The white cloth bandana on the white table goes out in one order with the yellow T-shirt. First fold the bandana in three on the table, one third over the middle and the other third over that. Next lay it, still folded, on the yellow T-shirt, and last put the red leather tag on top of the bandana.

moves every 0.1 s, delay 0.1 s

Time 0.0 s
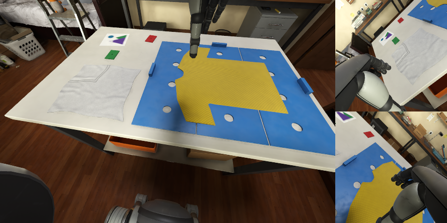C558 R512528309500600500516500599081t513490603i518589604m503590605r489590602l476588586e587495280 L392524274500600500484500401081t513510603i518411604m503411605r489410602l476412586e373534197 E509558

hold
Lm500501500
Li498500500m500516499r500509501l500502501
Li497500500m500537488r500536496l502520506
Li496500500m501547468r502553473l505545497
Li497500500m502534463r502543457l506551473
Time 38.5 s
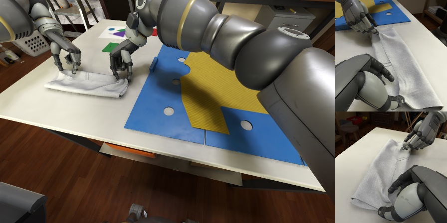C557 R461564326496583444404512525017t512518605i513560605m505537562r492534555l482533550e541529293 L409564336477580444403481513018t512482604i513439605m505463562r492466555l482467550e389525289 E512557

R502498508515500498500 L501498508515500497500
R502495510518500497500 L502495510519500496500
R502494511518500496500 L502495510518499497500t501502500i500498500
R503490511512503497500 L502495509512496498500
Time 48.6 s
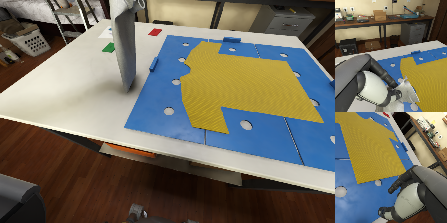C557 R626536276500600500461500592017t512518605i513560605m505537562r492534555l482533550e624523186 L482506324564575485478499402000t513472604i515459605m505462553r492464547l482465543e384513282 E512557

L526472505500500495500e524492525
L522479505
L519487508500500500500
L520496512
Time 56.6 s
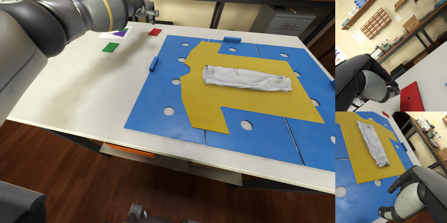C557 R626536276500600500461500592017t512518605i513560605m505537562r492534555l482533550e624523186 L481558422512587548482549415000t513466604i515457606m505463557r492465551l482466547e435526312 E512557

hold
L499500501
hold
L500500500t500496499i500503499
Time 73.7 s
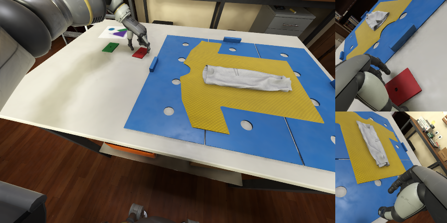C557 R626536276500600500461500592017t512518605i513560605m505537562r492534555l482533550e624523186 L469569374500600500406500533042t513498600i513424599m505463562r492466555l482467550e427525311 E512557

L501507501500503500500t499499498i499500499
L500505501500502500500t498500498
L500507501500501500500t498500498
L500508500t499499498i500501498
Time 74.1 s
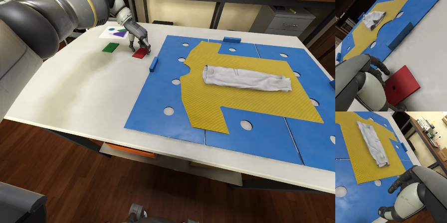C557 R626536276500600500461500592017t512518605i513560605m505537562r492534555l482533550e624523186 L469571375500600500407500536041t513497597i513425598m505463562r492466555l482467550e429526312 E512557

L500509500t499495495i500504495
L500510501i500505494
Lt500495495i500506495
L501506500t500495497i500506498
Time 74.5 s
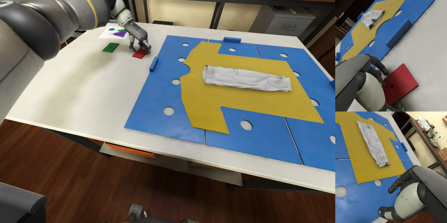C557 R626536276500600500461500592017t512518605i513560605m505537562r492534555l482533550e624523186 L469572375500600501407499536033t513492591i513431591m505463562r492466555l482467550e429527311 E512557

Lt501494499i501505500
Li501505500
L500504500t500498500i500503500
L500503500t500497500i501504499m500500498r500500498l500500498
L500500500m500500497
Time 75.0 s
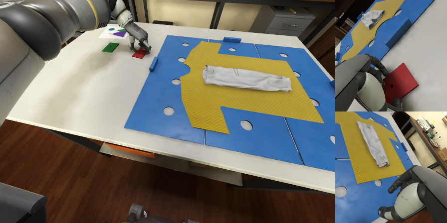C557 R626536276500600500461500592017t512518605i513560605m505537562r492534555l482533550e624523186 L469572375500600501407500536029t513489591i513432591m505463562r492466555l482467550e429527312 E512557

L500496500r500500497l500500498
L500491500m500500497l500500498
L500487500t500494499i500506499
L500483499m500500498r500499498l500499498
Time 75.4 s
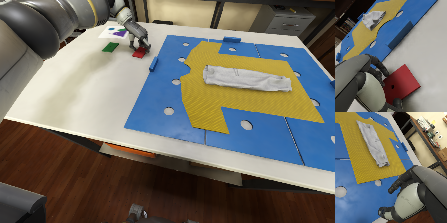C557 R626536276500600500461500592017t512518605i513560605m505537562r492534555l482533550e624523186 L469569375500600500407500536029t513489591i513433591m506463558r492466552l482467547e429525311 E512557

L500482500t500493499i500507499m500500498e500488500
L500488500t500493498i501508498m500500498r499499498l500499498
L501495500t500492498i501509498m500500498r499499498
L500500500
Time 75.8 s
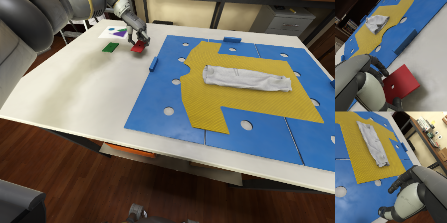C557 R626536276500600500461500592017t512518605i513560605m505537562r492534555l482533550e624523186 L469564375500600500407500536028t514488591i513432591m506463555r491465550l482466545e429522311 E512557

Lt500491498i502511498m500500498r500499498l500500498
L501499499500499500500
L506496496500493500500
L512491492500486500500
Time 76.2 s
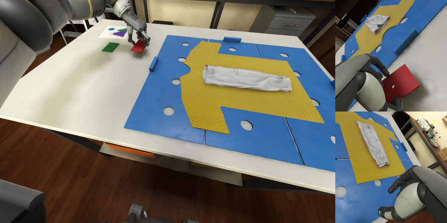C557 R626536276500600500461500592017t512518605i513560605m505537562r492534555l482533550e624522186 L470563374500600500405500533028t514488591i514432592m506463554r491464548l482466543e426522311 E512557

L518486487500482500500
L525483483500481500500
L532482480500482499500e479487491
L536480478500482499500e486484493
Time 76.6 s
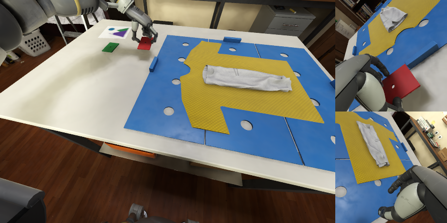C557 R626536276500600500461500592017t512518605i513560605m505537562r492534555l482533550e624523186 L480556367500600501400500507028t514488591i514432592m506463554r491464548l482466543e415518307 E512557

L539481476500481500500e493482495
L541483476500481500500e499482497
L542487477500482499500
L542490478499482499500e510490503
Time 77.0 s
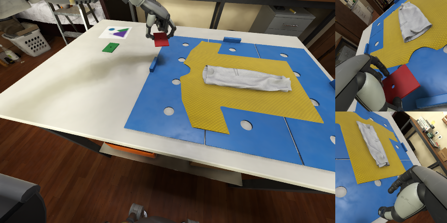C557 R626536276500600500461500592017t512518605i513560605m505537562r492534555l482533550e624523186 L497549357500600501402500480028t514488591i514432592m506463554r491464548l482466543e414511305 E512557

L543492479499481500500e516495506
L544493479500481500500e522495508
L546496479500482499500e526498509
L546497480500481499500e531495509
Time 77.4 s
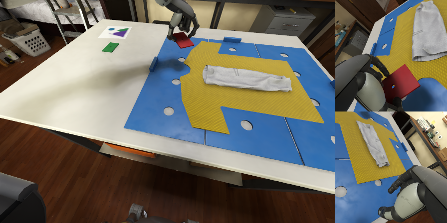C557 R626536276500600500461500592017t512518605i513560605m505537562r492534555l482533550e624523186 L516546348500600501411500455028t514488591i514432592m506463554r491464548l482466543e423509308 E512557

L545500481500481500500e536497509
L545501481500481500500e539498508
L545504481499481499500
L546507482500481499500
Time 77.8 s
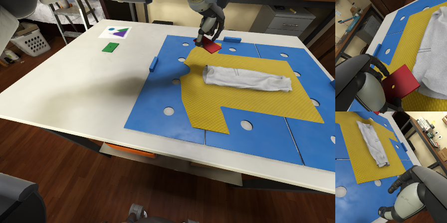C557 R626536276500600500461500592017t512518605i513560605m505537562r492534555l482533550e624522186 L538547339500600500429500430028t514488591i514432592m506463554r491464548l482466543e439507311 E512557

L546509483500481500500
L544512483500482500500e553495497
L542517484500482500500
L539520486500481499500
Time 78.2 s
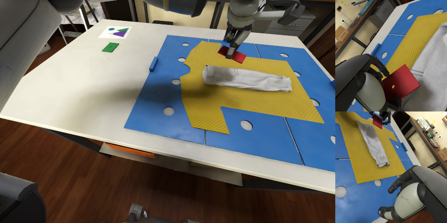C557 R626536276500600500461500592017t512518605i513560605m505537562r492534555l482533550e624523186 L554552333500600501447500415028t514488591i514432592m506463554r491464548l482466543e461506311 E512557

L533521489500481499500
L526519492500482500500
L518515494500482500500e532517492
L512511496500483500500e525520494
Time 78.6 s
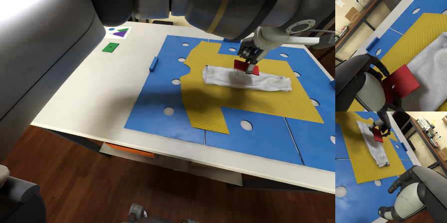C557 R626536276500600500461500592017t512518605i513560605m505537562r492534555l482533550e624523186 L566560329500600500472500404028t514488591i514432592m506463554r491464548l482466543e478511307 E512557

L505507498500489500500e515513496
Le505506499
hold
hold
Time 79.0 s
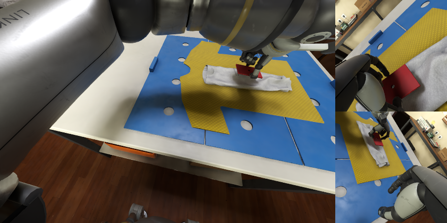C557 R626536276500600500461500592017t512518605i513560605m505537562r492534555l482533550e624523186 L567561328500600500481500402028t514488591i514432592m506463554r491464548l482466543e482515306 E512557

hold
L500499500
hold
hold
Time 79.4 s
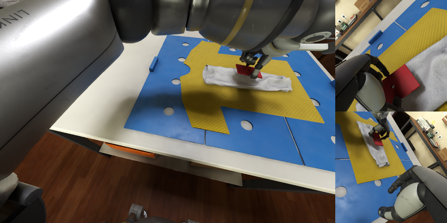C557 R626536276500600500461500592017t512518605i513560605m505537562r492534555l482533550e624522186 L567561328500600500481500402028t514488591i514432592m506463554r491464548l482466543e482515306 E512557

hold
L500499500
hold
hold
L500507500e500509501
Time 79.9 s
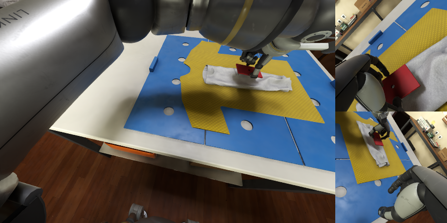C557 R626536276500600500461500592017t512518605i513560605m505537562r492534555l482533550e624522186 L567561328500600500481500402028t514488591i514432592m506463554r491464548l482466543e482515306 E512557

L500513499e500517501
L500516499e500517501
L500514499
L500511499
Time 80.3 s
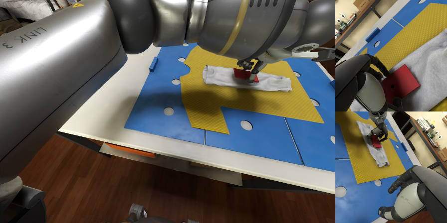C557 R626536276500600500461500592017t512518605i513560605m505537562r492534555l482533550e624523186 L567567328500600500481500402028t514488591i514432592m506463554r491464548l482466543e482521307 E512557

L500507500
L500503500
hold
hold
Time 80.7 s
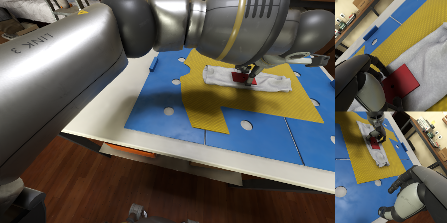C557 R626536276500600500461500592017t512518605i513560605m505537562r492534555l482533550e624523186 L567569328500600500481500402028t514488591i514432592m506463554r491464548l482466543e482522307 E512557

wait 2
Lt500493499i501508498m500499499r500500499l500499500
Lt500498499i500503499m500500499l500499500
Lt500501500i500499500m500501500r500500501l500501500
Lm500501501r500500501l500501500
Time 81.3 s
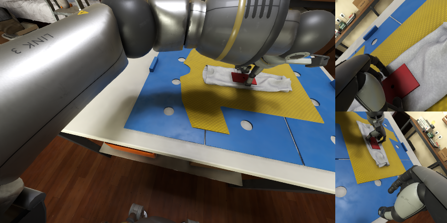C557 R626536276500600500461500592017t512518605i513560605m505537562r492534555l482533550e624523186 L567569328500600500481500402029t514489591i514432592m506463553r492464548l481466543e482522307 E512557

Lt499501500i500498500
Lt500503501i500497501m500500503r500500501l500500501
Lt499505503i499496503m500500505l501501504
Lm500500505r500502503l501501504
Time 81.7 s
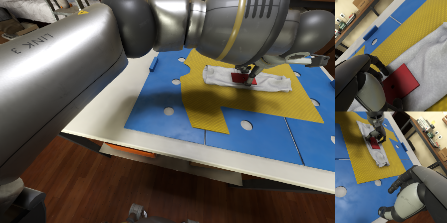C557 R626536276500600500461500592017t512518605i513560605m505537562r492534555l482533550e624523186 L567569328500600500481500402033t513492593i513429593m506464556r492464549l481466544e482522307 E512557

L500499500m500500505r500501503
L500496500m500500504
L500490500r500500502l500500501
L500482500l500500501
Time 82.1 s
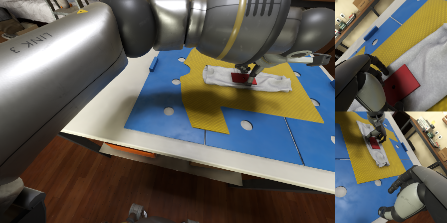C557 R626536276500600500461500592017t512518605i513560605m505537562r492534555l482533550e624523186 L567567328500600500481500402036t512494594i513427595m506464562r492465552l482467547e482521306 E512557

L499474500r500500502l500500501
L496466500l500500501e496480500
L491460501t500502502i500498502r500500502l500500501e491476501
L480460502500501500500t500505506i500494506l501500501e480478505
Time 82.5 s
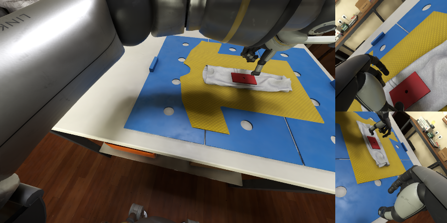C557 R626536276500600500461500592017t512518605i513560605m505537562r492534555l482533550e624523186 L565553328500600501481501402037t512495595i513427596m506464562r492466554l482467549e480513307 E512557

L468464503500503500500t500508509i500492510l501500501e468482509
L458474504500504500500t502510507i500491507r500501501e457488511
L453483504500505500500t501510503i500494503e451492510
L450490505500505500500t500507500i500494499
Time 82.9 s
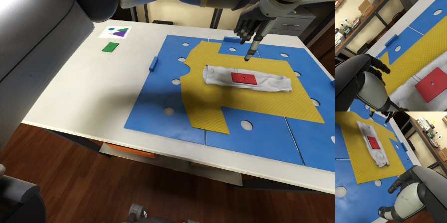C557 R626536276500600500461500592017t512518605i513560605m505537562r492534555l482533550e624523186 L549542330500600501476501403055t513506604i512415605m506464562r492466556l482467550e463508311 E512557

L449493505499505500500
L449494505499505501500
L449493505500505501500t500501500e447500498
L449493505500505500500e447500494
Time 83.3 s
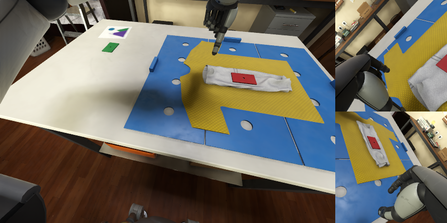C557 R626536276500600500461500592017t512518605i513560605m505537562r492534555l482533550e624523186 L524538332500600501468501405059t513510603i512414605m506464562r492467556l482467550e440509312 E512557

L449493505500505500500e447502491
L449494505499505500500e449505488
L450494505499505501500e451505485
L455493504500505500500e456504483
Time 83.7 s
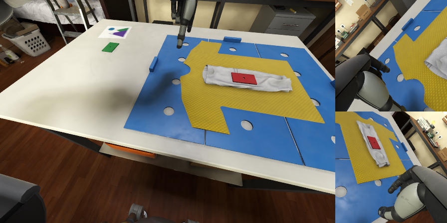C557 R626536276500600500461500592017t512518605i513560605m505537562r492534555l482533550e624522185 L506536334500600500462500408059t513510603i512414605m506464562r492467556l482467550e418510307 E512557

L460494503500505500500
L469496503500505500500
L477498503499505501500
L488498502
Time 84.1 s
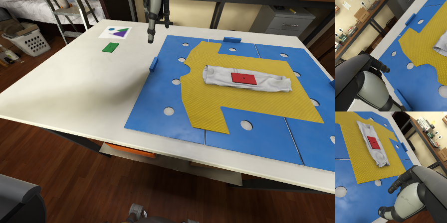C557 R626536276500600500461500592017t512518605i513560605m505537562r492534555l482533550e624523186 L492534335500600500455500411059t513510603i512414605m506464562r492467556l482467550e405512301 E512557

L496499501500501500500
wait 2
L500500500
hold
L500501500
hold
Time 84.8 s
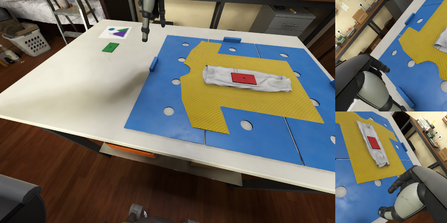C557 R626536276500600500461500592017t512518605i513560605m505537562r492534555l482533550e624523186 L491534336500600500454500411059t513510603i512414605m506464562r492467556l482467550e404513300 E512557

hold
hold
hold
hold
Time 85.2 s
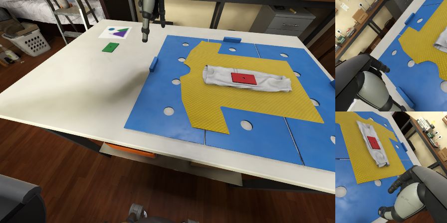C557 R626536276500600500461500592017t512518605i513560605m505537562r492534555l482533550e624523186 L491534336500600500454500411059t513510603i512414605m506464562r492467556l482467550e404513300 E512557

hold
hold
hold
hold
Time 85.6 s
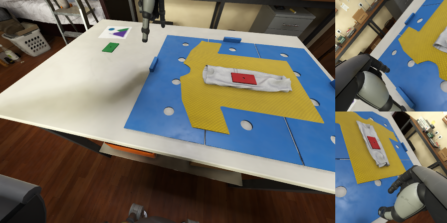C557 R626536276500600500461500592017t512518605i513560605m505537562r492534555l482533550e624523186 L491534336500600500454500411059t513510603i512414605m506464562r492467556l482467550e404513300 E512557

done
